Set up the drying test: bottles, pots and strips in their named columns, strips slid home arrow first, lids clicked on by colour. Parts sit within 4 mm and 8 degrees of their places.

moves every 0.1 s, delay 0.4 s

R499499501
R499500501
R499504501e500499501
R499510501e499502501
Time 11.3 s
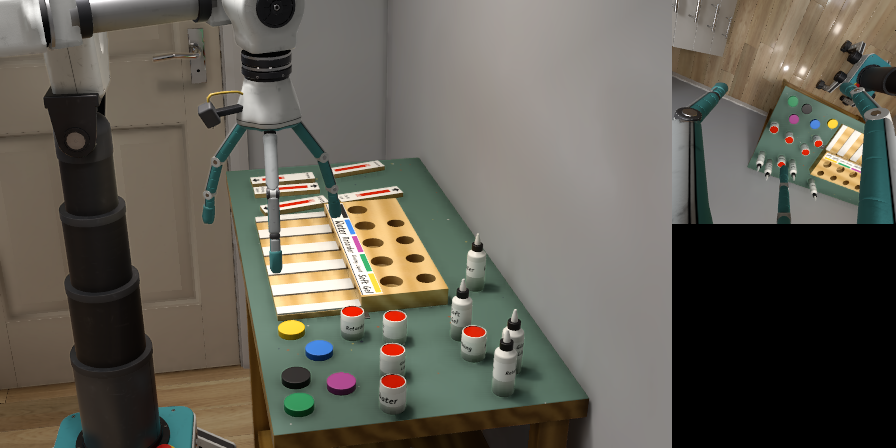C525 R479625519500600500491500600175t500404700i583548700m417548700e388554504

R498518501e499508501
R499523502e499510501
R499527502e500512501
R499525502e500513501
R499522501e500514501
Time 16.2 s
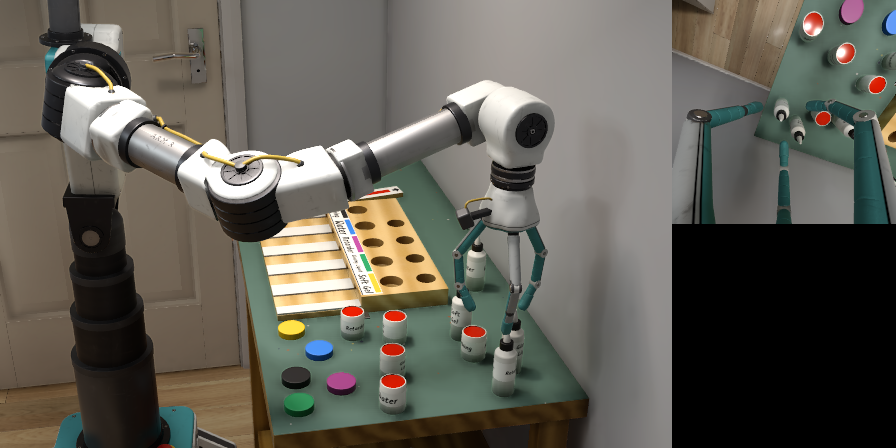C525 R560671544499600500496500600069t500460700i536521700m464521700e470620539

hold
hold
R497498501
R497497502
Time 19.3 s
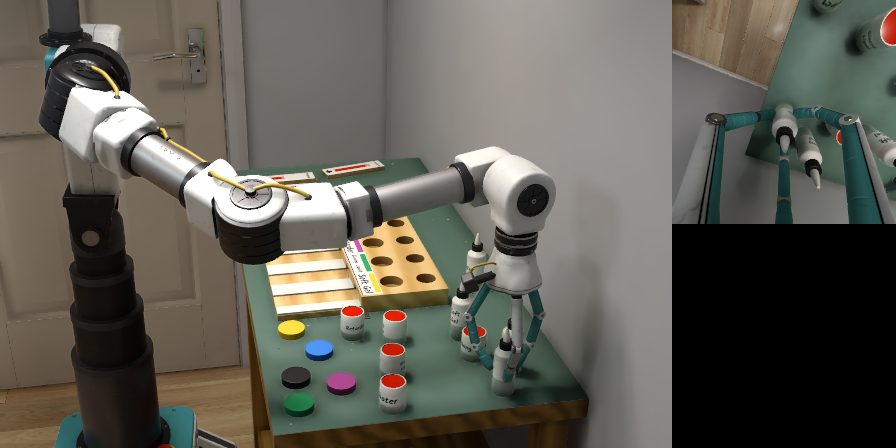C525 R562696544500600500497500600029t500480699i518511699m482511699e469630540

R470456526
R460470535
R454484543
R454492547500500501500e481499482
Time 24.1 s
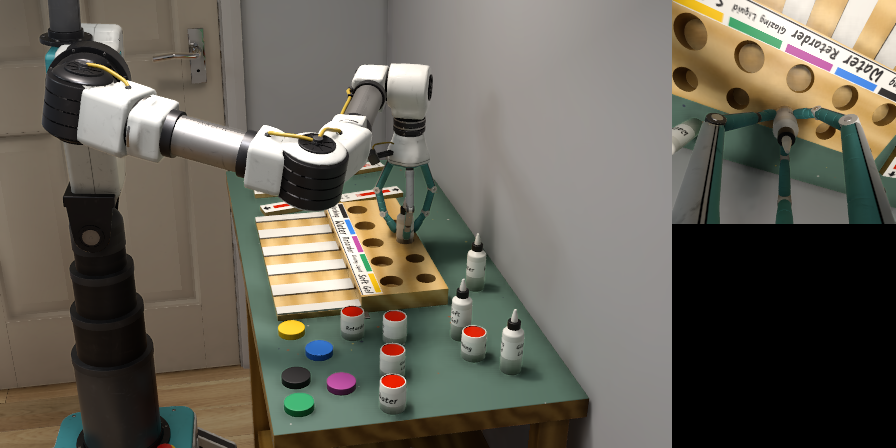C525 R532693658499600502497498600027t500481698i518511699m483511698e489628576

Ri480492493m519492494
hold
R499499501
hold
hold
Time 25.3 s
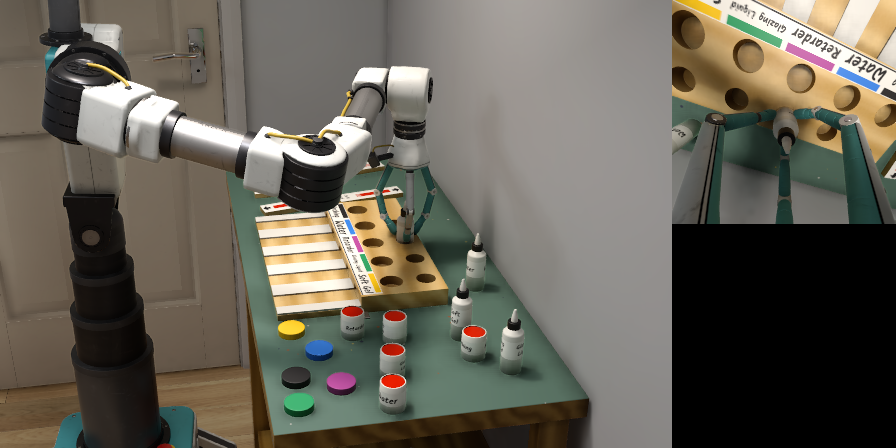C525 R532694658499600502497498600029t500481698i518512699m482512699e488628576

R499475500t500490501i508504500m492504500
R499458500500499500500t500491501
R501447499500497500500i505501500
R508443492500493499500t500498500m498500500
R517448483500488499500e502463493
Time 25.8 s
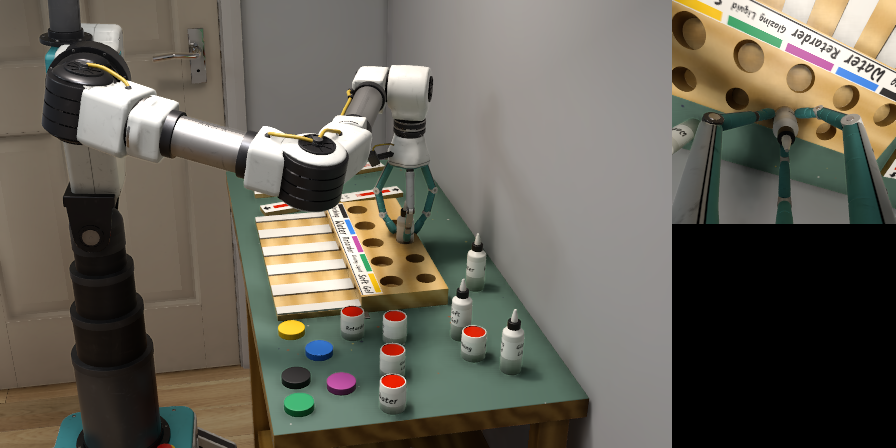C525 R532693658499600502497498600036t500477698i521514699m479514699e489628576

R528461470499485499500t500499500e499462487
R535475462499484499500e497471485
R539488457499485499500
R541497455499484499500
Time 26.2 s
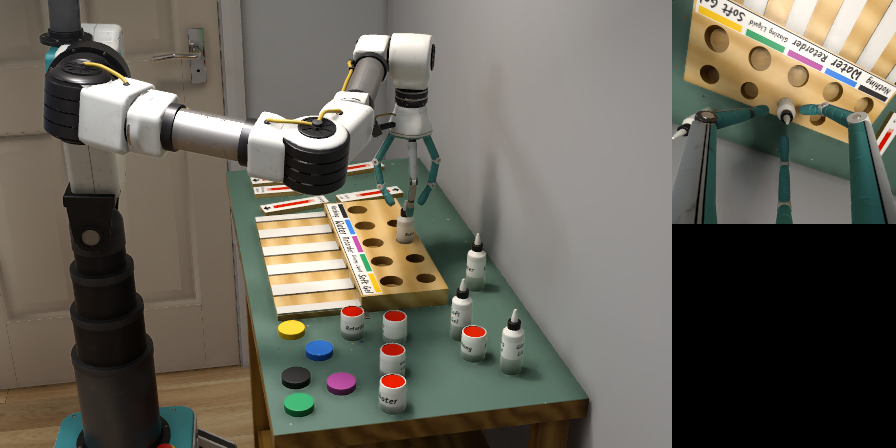C525 R533676657500600502493498600052t500468699i528517699m472517699e490620576

R542503455499484499500
R540509457499484499500
R531516466499486498500
R521521477499489498500
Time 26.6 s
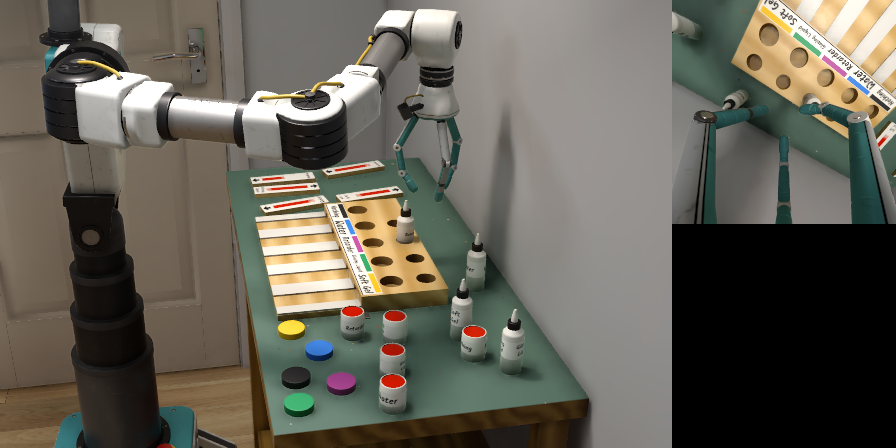C525 R543666646500600501476499597053t500467699i529516699m471516699e489609572

R510516489
R503507496499497499500
hold
hold
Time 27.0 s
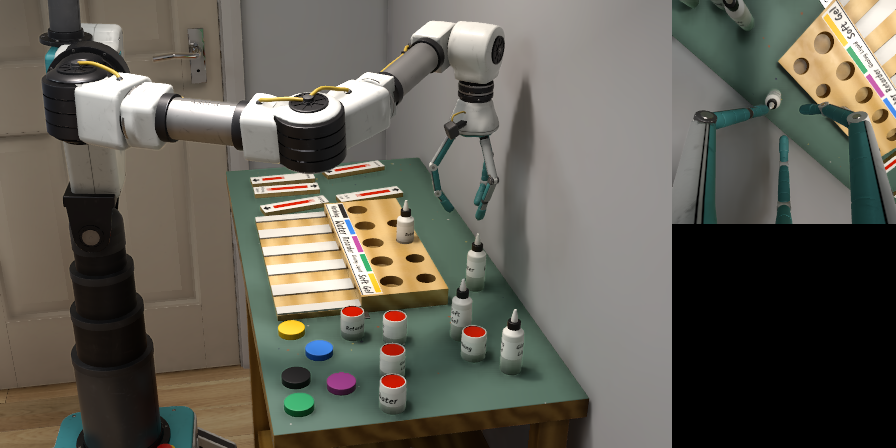C525 R559669628501600501456500590053t500467699i529516699m471516699e489610570

hold
R499514501
R499529502e499513500
R498544501e498519499
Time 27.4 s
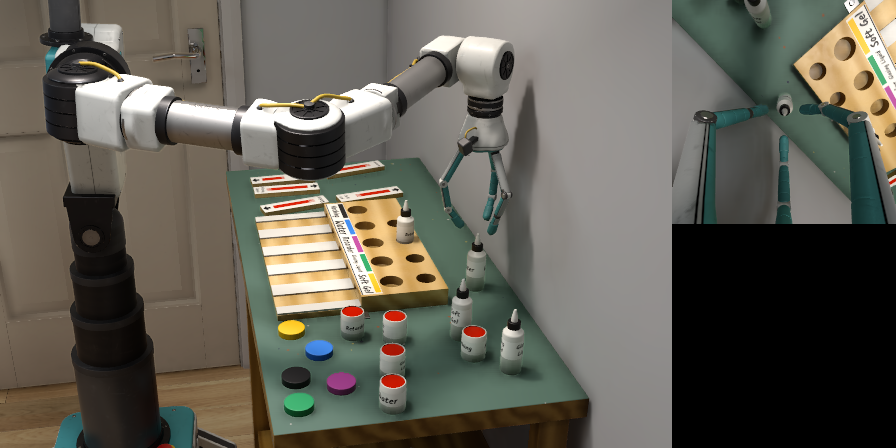C525 R562673625502600500451501587053t500467699i529516699m471516699e488612569

R499547501
R498543501
R498533501
R499518501
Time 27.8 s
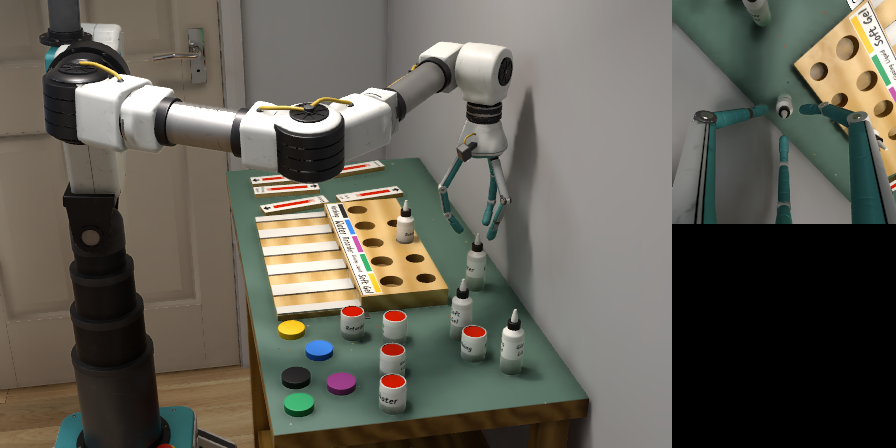C525 R562676625502600500451501587053t500467699i529516699m471516699e488614569

hold
R499500501
hold
hold
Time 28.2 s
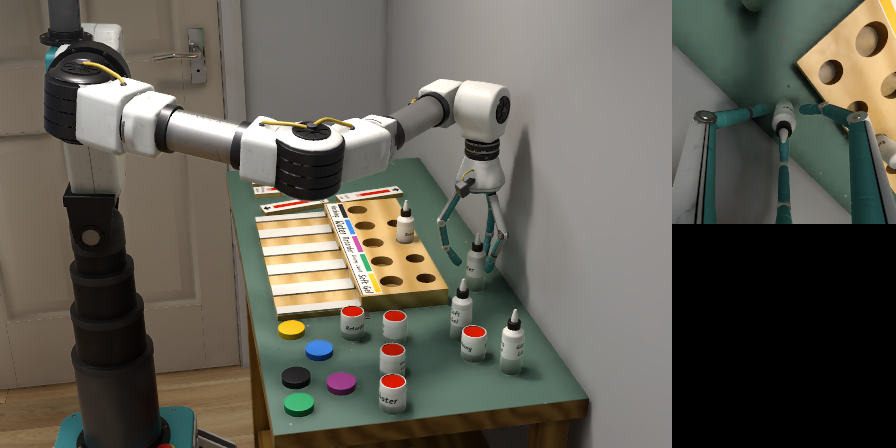C525 R562692625502600500451501587053t500467699i529516699m471516699e487621569

Rt500502500i498499500m502499500
Rt500508500i493496500m507496500
Rt500512500i490494500m510494500
Rt500506500i495497500m505497500
Rt500504499i494497499m506497499
Rt500510497i488493496m512493496
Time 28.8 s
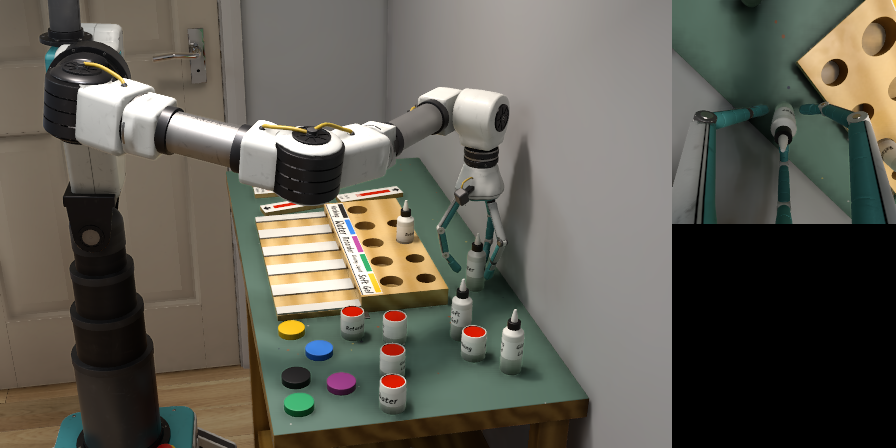C525 R562695625502600500451501587052t500467699i528516699m472516699e487622569

Rt500516495i481489493m519489493
Rt500512497i485491495m515492495
R498496501m515491495
R496485504i485491495
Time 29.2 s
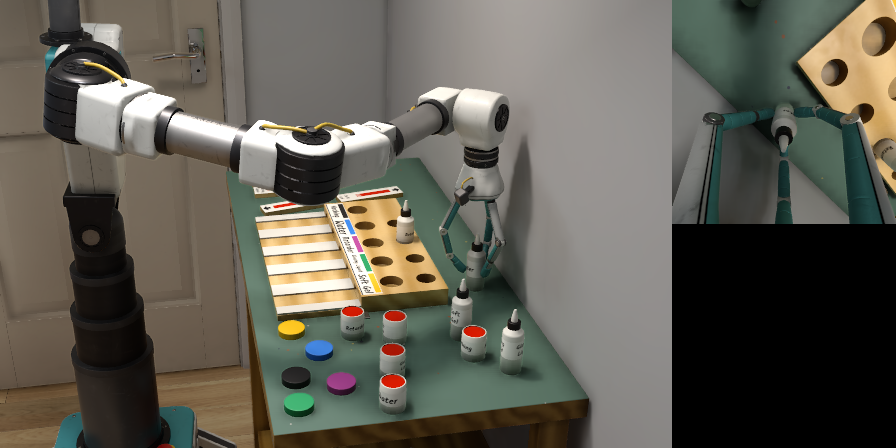C525 R562695625502600500451501587033t500477699i520512699m480512699e487622569

R493471510t500511497i484491495
R486459521t500512497m516491495
R479454532e505480508
R472456541t500513496i483490494m517490494e505482511
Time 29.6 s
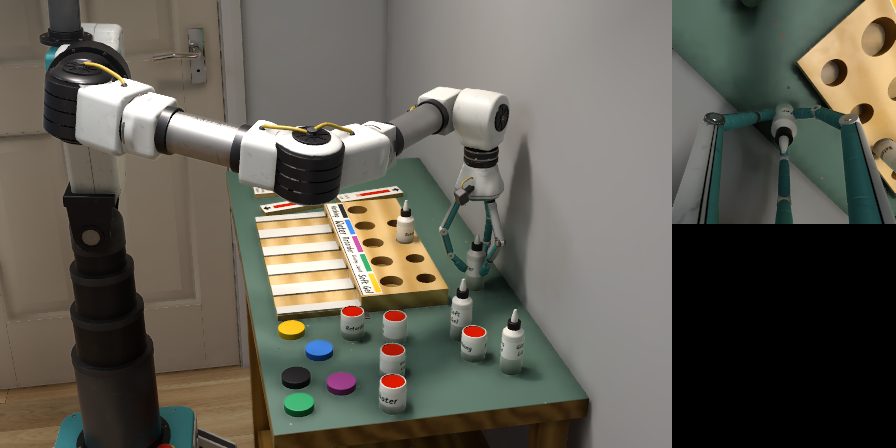C525 R562695625502600500451501587028t500480698i518510698m482511698e487622569

R469459546e506481515
R467463549
R467465550
R466467551
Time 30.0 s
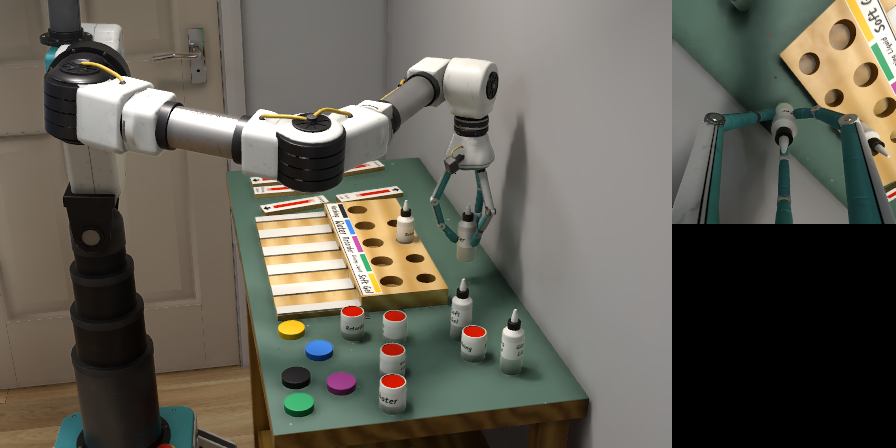C525 R558684631502600500451501587028t500480698i518510699m482511698e488617570

R465469551
R465473552
R465480553e504481531
R468499548e503484527
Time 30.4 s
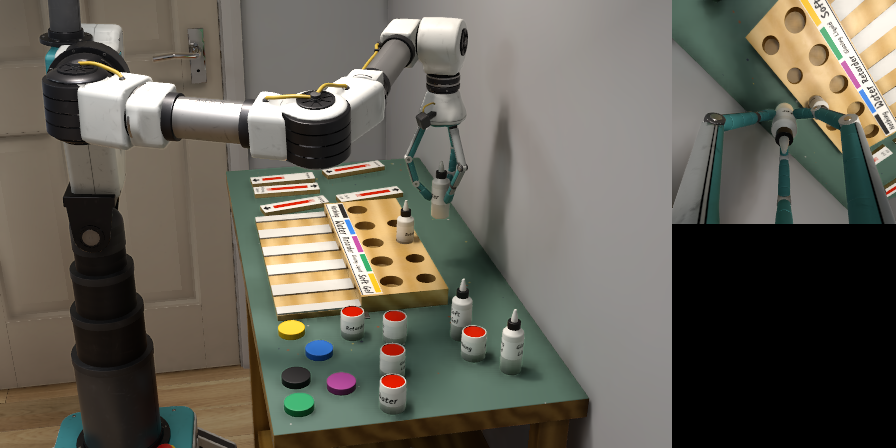C525 R546668651502600500451501587028t500480698i518510699m482511698e491611576

R473521539e502497520
R483544523
R492557511
R498556502
